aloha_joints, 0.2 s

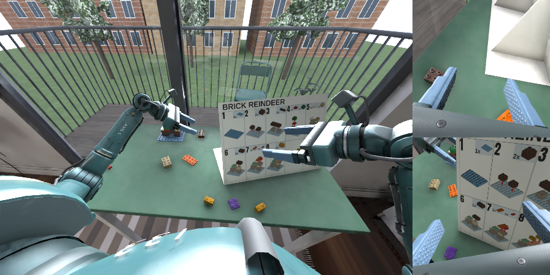R joints 34 32 -15 133 -113 87 -3, 425 -93 227, 45 69 -56, 85 -52 5, 110. L joints 33 38 -13 93 -95 79 -45, 542 207 130, 34 -74 -58, -91 -42 0, 67. Torso joints 287. Base. Camera 110 23 482, 72 21 -67, 28 -96 0
[0.582, 0.660, -0.234, 1.630, -1.656, 1.374, -0.781, 0.61, 0.586, 0.550, -0.257, 2.313, -1.976, 1.512, -0.054, 1.00, 0.287, 0.000, 0.000, 0.000]

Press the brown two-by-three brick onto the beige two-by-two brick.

[0.800, 0.577, -0.383, 1.310, -1.712, 1.483, -0.961, 0.61, 0.586, 0.550, -0.257, 2.312, -1.974, 1.512, -0.055, 1.00, 0.287, 0.000, 0.000, 0.000]
